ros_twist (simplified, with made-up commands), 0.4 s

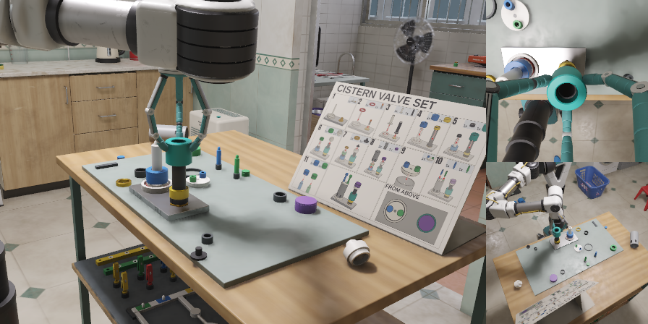R 370 -244 962, 0 0 -100, -60 -80 0, 48, tips 0 -29 199, 26 16 199, -27 16 199. Base. Camera -204 -1025 1240, 66 68 -31, 72 -69 3

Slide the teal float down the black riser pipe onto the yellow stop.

twist: {linear: {x: 0.000, y: 0.000, z: -0.092}, angular: {x: 0.00, y: 0.00, z: 0.00}}
gripper: {position: 0.033}
thumb: {thumb_x: 0.000, thumb_y: 0.000, thumb_z: 0.000}
index: {index_x: 0.000, index_y: 0.000, index_z: 0.000}
middle: {middle_x: 0.000, middle_y: 0.000, middle_z: 0.000}
cmd_vel: {linear: {x: 0.000, y: 0.000}, angular: {z: 0.000}}
